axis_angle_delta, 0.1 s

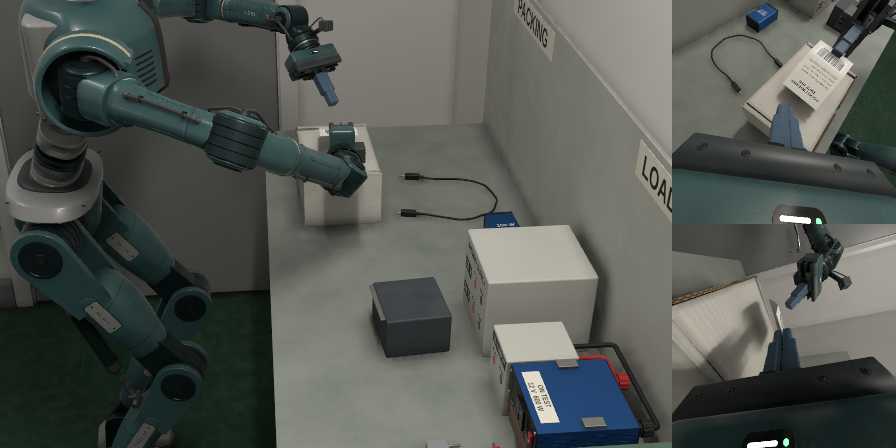R 494 -33 174, 2 100 -7, 1 7 100, 0. L 495 135 181, 37 -67 -64, -87 -49 0, 0. Base. Camera 343 -1815 1013, 7 86 -50, 100 -8 0

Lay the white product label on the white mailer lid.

right position: -0.1 0.4 0.0; rotation: 0.00 0.00 1.00 0.5; gripper: 0.2
left position: 0.0 0.0 0.0
base: 0.0 0.0 0.0
